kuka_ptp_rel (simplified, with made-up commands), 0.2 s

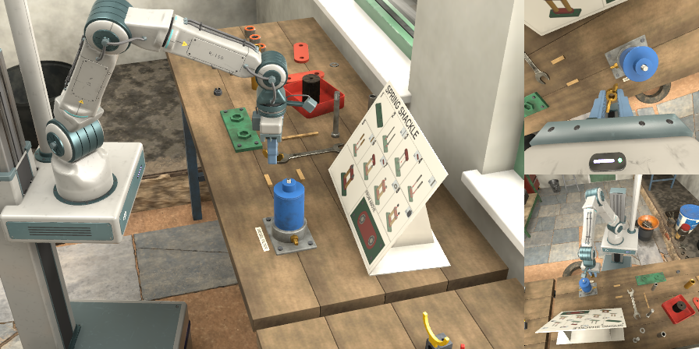R joints 38 25 38 95 -17 65 6, 556 -81 188, 0 0 -100, -3 -100 0, 19. Torso joints 492. Base. Camera 625 -1486 1129, -6 81 -58, 100 5 -2

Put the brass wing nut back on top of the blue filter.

PTP_REL {A1 0.65, A2 2.76, A3 -1.12, A4 -6.92, A5 -0.64, A6 4.21, A7 -3.79}
GRIP(9.5)
